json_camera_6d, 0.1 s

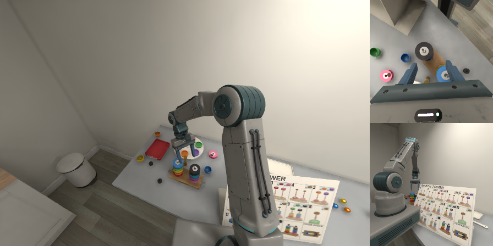R 12 181 712, 21 93 30, -87 32 -38, 68. Base. Camera 780, 0 -76 -65
{"arm": {"position": [0.012, 0.181, 0.712], "rotation": [0.446, 0.178, -0.877, -0.869, 0.319, -0.378], "gripper": 0.068}, "base": [0.000, 0.000, 0.000]}

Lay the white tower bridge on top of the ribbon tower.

{"arm": {"position": [0.069, 0.184, 0.702], "rotation": [0.501, 0.196, -0.843, -0.837, 0.356, -0.415], "gripper": 0.068}, "base": [0.000, 0.000, 0.000]}
